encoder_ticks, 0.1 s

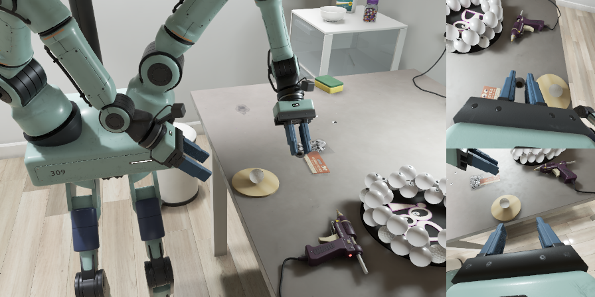R joints -50 39 -5 131 143 26 -4, 192 226 105, 11 76 -64, 99 -13 1, 64. L joints 77 10 -4 132 82 53 22, 158 479 89, 74 -5 -67, -6 -100 0, 23. Torso joints 288. Camera 953 92 635, -82 20 -53, 23 97 0
1484,2490,1989,3542,3675,2342,2005,64,2919,2164,2003,3545,2984,2654,2301,23,288

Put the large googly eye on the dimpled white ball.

1484,2490,1989,3542,3675,2342,2005,64,2902,2135,2005,3590,2890,2674,2261,17,288
